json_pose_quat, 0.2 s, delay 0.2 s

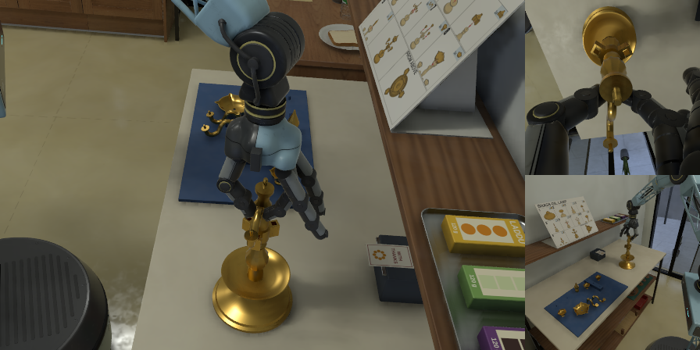R 565 -561 277, 1 -8 -100, 86 -51 5, 7, tips 0 -17 174, 30 95 177, 0 13 177, -30 103 173. Camera 301 -1159 906, 31 70 -65, 94 -34 8
{"arm": {"position": [0.565, -0.561, 0.277], "rotation": [0.037, 0.869, 0.493, -0.013], "gripper": 0.007, "thumb": [0.000, -0.017, 0.174], "index": [0.030, 0.095, 0.177], "middle": [0.000, 0.013, 0.177], "ring": [-0.030, 0.103, 0.173]}}

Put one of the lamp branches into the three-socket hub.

{"arm": {"position": [0.566, -0.560, 0.254], "rotation": [0.038, 0.869, 0.494, -0.014], "gripper": 0.000, "thumb": [0.000, 0.010, 0.160], "middle": [0.000, -0.029, 0.150], "ring": [-0.030, 0.108, 0.170]}}
